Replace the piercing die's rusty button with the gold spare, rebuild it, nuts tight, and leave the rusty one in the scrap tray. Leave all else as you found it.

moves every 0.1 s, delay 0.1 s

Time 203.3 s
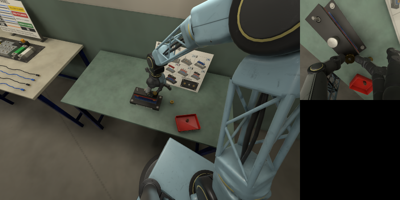C559 R511668366499600500593500538025t500475676i530608670m500523678r470608670e547515295

R500500500500518499500t500499500
Rm500500499
Rt500497499m500501499
Rt500496500m500503500
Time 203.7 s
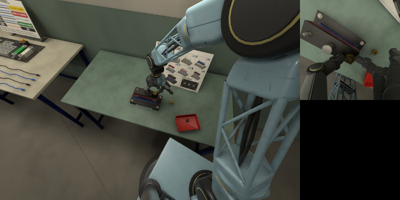C559 R511668367500600500598500522027t500473676i530610668m500524677r470610668e545515294

R500500500500498500500
R500500500500483500500t500499500i500503498r500503498
R500500500500464500500t500499500i500508494m500502500r500508494
R501500500500454500500i500511492r500511492
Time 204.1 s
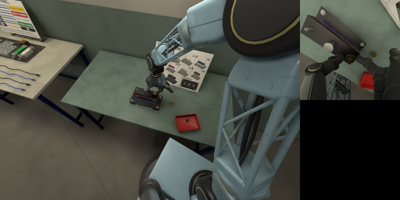C559 R511668367500600500588499547033t500470675i530613666m500527677r470613666e547515296

R501499499500452501500i500510492r500510492
R500499499500452501500i500507494
R500500500500452500500m500501501r500504497
R500500500500451500500
